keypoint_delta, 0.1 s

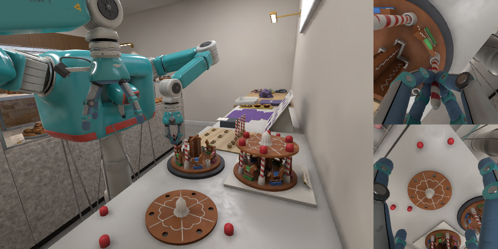R -168 88 412, 0 100 0, 46 0 89, 126, tips 0 -73 123, 72 0 123, 0 72 123, -72 0 123. L -63 264 709, 0 100 0, -66 0 -75, 5, tips 0 9 123, 10 0 123, 0 -10 123, -9 0 123. Base. Camera 1224, -1 27 96, 100 5 0

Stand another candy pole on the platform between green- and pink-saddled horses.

R500500500 L500503500503501503496501496t500501500i501500500m500499500r499500500 B500500500
